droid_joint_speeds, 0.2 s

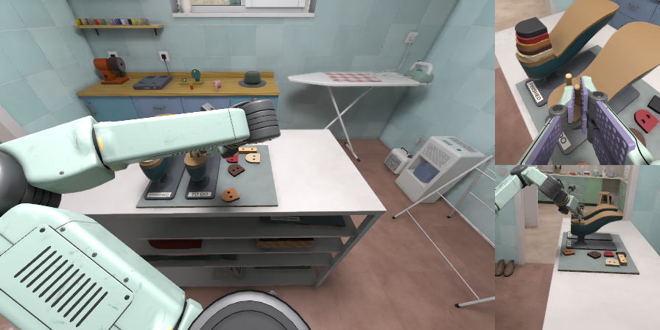R joints -72 116 71 132 109 111 -111, 656 153 1042, 46 68 -57, 83 -55 0, 6. Torso joints 605. Camera 240 2 1343, 75 2 -66, 2 -100 0

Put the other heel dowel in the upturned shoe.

[0.01, -0.03, 0.04, -0.01, -0.02, -0.01, 0.02, 1.00, 0.000]
